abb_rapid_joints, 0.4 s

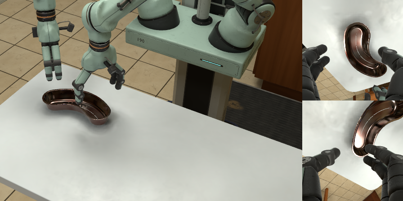R joints 2 25 -5 101 -24 49 -55, 623 -284 113, 19 16 -97, 73 64 25, 56, tips 0 -41 177, 15 38 178, -15 37 178. L joints -39 57 -18 67 -19 78 161, 635 -96 113, -3 -8 -100, 92 -40 1, 118, tips 0 72 176, 15 -69 178, -15 -69 178. Torso joints 540. Camera 1564 529 1027, -69 -32 -65, -46 89 4
T_ROB_R: MoveAbsJ [1.9,25.0,-4.5,101.3,-24.0,49.3,-54.7], vmax, fine, tool0;
T_ROB_R: g_MoveTo 55.7;
T_ROB_R: Set_thumb [0.0,-40.5,176.6];
T_ROB_R: Set_index [15.2,37.8,178.4];
T_ROB_R: Set_middle [-15.2,37.5,178.3];
T_ROB_L: MoveAbsJ [-39.1,56.6,-18.5,67.2,-19.4,78.4,160.9], vmax, fine, tool0;
T_ROB_L: g_MoveTo 117.5;
T_ROB_L: Set_thumb [0.0,71.5,176.5];
T_ROB_L: Set_index [15.2,-68.5,178.0];
T_ROB_L: Set_middle [-15.2,-68.5,178.0];
Set_torso [540.3];

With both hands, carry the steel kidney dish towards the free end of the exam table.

T_ROB_R: MoveAbsJ [2.5,21.2,-4.4,100.4,-25.0,55.0,-58.0], vmax, fine, tool0;
T_ROB_R: g_MoveTo 90.6;
T_ROB_R: Set_thumb [0.0,-59.4,176.6];
T_ROB_R: Set_index [15.2,56.3,178.4];
T_ROB_R: Set_middle [-15.2,56.6,178.4];
T_ROB_L: MoveAbsJ [-40.2,52.6,-19.4,69.0,-20.7,81.6,159.3], vmax, fine, tool0;
T_ROB_L: g_MoveTo 120.5;
T_ROB_L: Set_thumb [0.0,72.3,176.4];
T_ROB_L: Set_index [15.2,-69.7,177.8];
T_ROB_L: Set_middle [-15.2,-70.4,177.8];
